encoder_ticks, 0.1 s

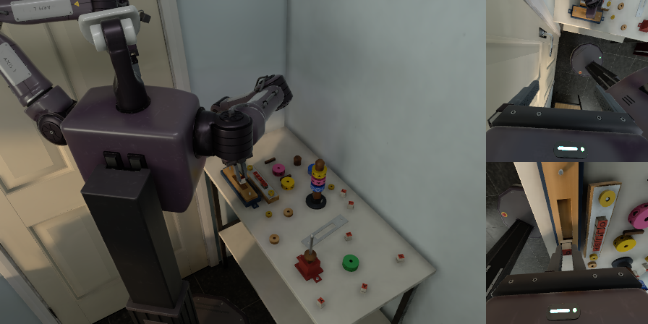R joints 79 15 -121 74 -73 6 -69, 418 -154 85, -26 -21 -94, 64 -77 0, 17. L joints -9 146 58 122 -75 64 123, 323 142 584, 0 0 -100, -70 -71 0, 110. Torso joints 905. Base. Camera -671 -425 1227, 71 17 -69, 19 -98 -5
2950,2223,667,2895,1222,2114,1264,17,1951,3712,2709,3439,1191,2781,3443,110,905,0,0,2048

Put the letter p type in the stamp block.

2945,2219,666,2891,1225,2110,1264,0,1950,3712,2709,3439,1191,2781,3443,110,905,0,0,2048
